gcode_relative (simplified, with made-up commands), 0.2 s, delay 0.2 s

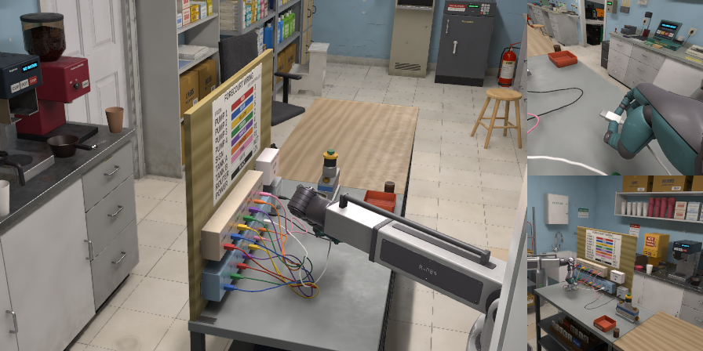R 538 -422 114, 21 -42 -88, -91 -41 -2, 0, tips 19 35 104, 19 59 104, 7 33 70, -8 29 63, -17 31 56. Base. Camera 292 1230 1028, 24 -89 -40, -96 -27 2

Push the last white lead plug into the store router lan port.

G91 G1 X0.3 Y-1.4 Z-0.7 A0.1 B0.1 C0.1 S0.0
M100 (base) -0.1 -52.9 0.1
